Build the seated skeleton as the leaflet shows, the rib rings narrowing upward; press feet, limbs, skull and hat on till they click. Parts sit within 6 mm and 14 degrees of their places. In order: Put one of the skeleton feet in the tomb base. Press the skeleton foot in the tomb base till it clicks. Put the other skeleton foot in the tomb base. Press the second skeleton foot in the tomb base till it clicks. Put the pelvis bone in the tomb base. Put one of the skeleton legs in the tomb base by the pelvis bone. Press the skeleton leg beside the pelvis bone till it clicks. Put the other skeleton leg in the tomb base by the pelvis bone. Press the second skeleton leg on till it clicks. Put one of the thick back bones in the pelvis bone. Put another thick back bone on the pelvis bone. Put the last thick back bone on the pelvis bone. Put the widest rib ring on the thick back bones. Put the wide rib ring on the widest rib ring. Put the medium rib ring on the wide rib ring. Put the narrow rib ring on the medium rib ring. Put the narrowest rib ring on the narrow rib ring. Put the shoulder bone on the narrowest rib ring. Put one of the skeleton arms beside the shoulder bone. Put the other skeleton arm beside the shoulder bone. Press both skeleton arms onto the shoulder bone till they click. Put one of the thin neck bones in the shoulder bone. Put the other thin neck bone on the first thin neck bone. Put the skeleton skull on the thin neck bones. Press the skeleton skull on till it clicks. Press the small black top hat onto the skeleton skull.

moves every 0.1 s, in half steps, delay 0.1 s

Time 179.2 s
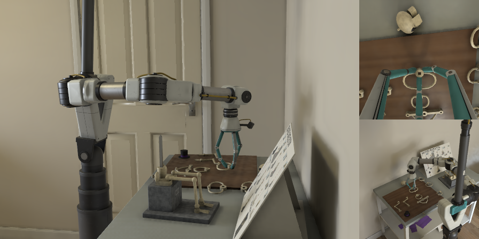C509 R549607645500600500426500433019t500486699i514508699m486509699e476523594

R441426421500576500500
R436436415499580501500t500508497m512494495
R436440415500580503500
R437442420500580503500
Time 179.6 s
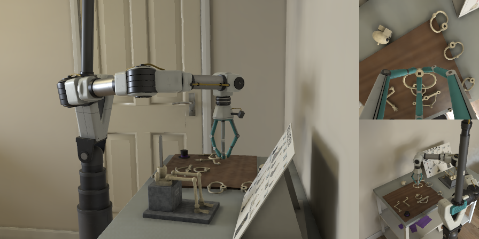C509 R539592631501600500403501476019t500486699i514508699m486509699e464514578

R438444421500582503500
R440446423499582501500
R441446424499582501500e430472447
R442448426500580500500e426474453
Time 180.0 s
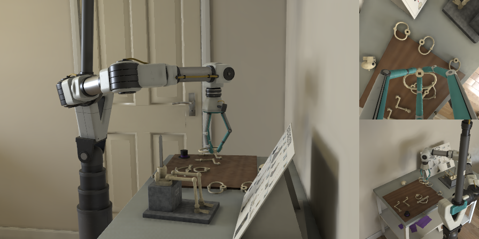C509 R530584618500600500402500519019t500485699i515508699m486509699e455511570

R442448426500582500500i487494495m511493496
R444448427499582501500
R444448427500582503500
R444448427500580503500
